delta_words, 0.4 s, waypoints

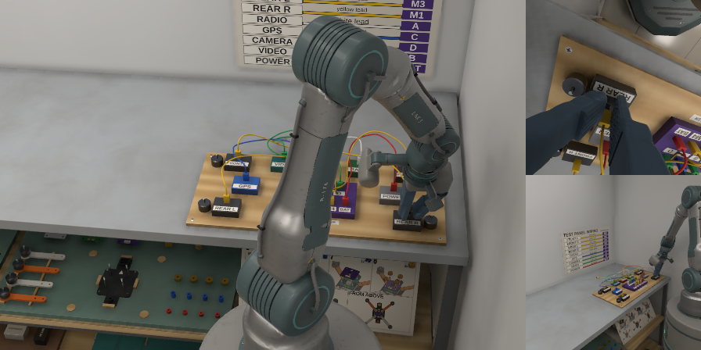R 265 1134 1201, -7 97 24, -100 -7 0, 10. Base. Camera 1964, -2 65 76, 100 3 0

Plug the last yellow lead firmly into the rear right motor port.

R left 2 down 8 away 1 tipaway 0 close 10 B500500500
